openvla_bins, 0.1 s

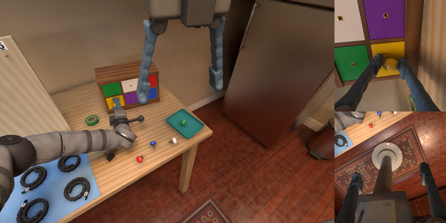R 24 -42 293, 0 71 70, 96 -19 19, 124. L -261 -36 837, -36 -56 74, -18 82 54, 34. Camera 1430, 0 -71 -70

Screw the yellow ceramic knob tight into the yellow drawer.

128 128 128 128 128 128 255 128 128 128 144 153 97 70
